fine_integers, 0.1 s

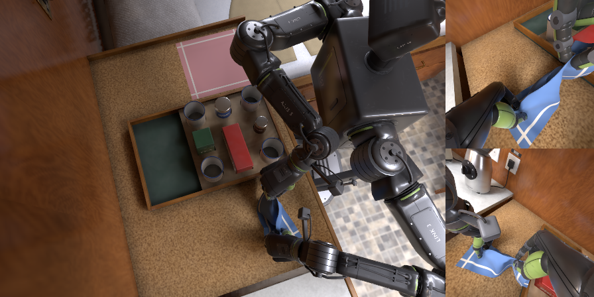R 269 264 134, -6 15 -99, 94 33 -1, 0, tips 15 40 123, 16 55 124, 7 45 63, -10 43 56, -22 42 51. L 251 357 15, -25 -33 -91, -96 -5 28, 0, tips 16 -38 125, 17 -51 126, 6 -45 63, -10 -43 56, -22 -41 51. Base. Camera 428 395 969, -3 -32 -95, -100 9 0
26855,26422,13367,-17366,-24494,-1305,0,1546,4046,12299,1631,5520,12436,666,4466,6276,-983,4273,5604,-2213,4155,5090,25123,35741,1538,20136,-18220,537,0,1565,-3793,12540,1736,-5136,12564,599,-4464,6324,-1004,-4270,5606,-2174,-4147,5109,0,0,0

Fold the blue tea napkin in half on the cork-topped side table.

26854,26420,13369,-17368,-24496,-1307,0,1535,4477,12167,1646,5059,12251,659,4479,6316,-991,4287,5583,-2159,4158,5158,25134,35732,1532,20137,-18219,534,0,1586,-5013,12140,1872,-4081,12168,600,-4466,6313,-1023,-4321,5583,-2107,-4062,5177,14,6,-4
